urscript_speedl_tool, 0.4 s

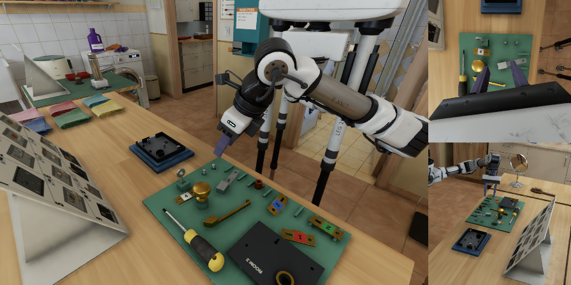R 23 278 437, -35 91 24, 52 -2 85, 45. Base. Camera 435, 0 52 85, 100 1 0

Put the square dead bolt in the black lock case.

speedl(in_tool([-0.088, -0.027, 0.152, 0.06, 0.11, -0.03]), a=5)
rq_move(151)
set_base([0.000, 0.000, 0.000])
